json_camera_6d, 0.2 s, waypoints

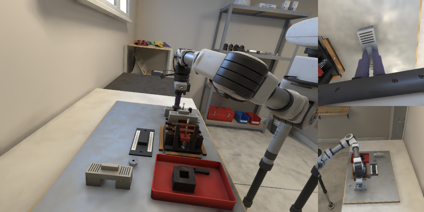R 84 -2 776, -11 92 37, 3 -37 93, 9. Base. Camera 364, 10 -92 -38
{"arm": {"position": [0.084, -0.002, 0.776], "rotation": [-0.994, -0.111, -0.008, 0.034, -0.373, 0.927], "gripper": 0.009}, "base": [0.000, 0.000, 0.000]}

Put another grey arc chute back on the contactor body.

{"arm": {"position": [0.085, -0.006, 0.774], "rotation": [-0.994, -0.111, -0.009, 0.034, -0.373, 0.927], "gripper": 0.000}, "base": [0.000, 0.000, 0.000]}
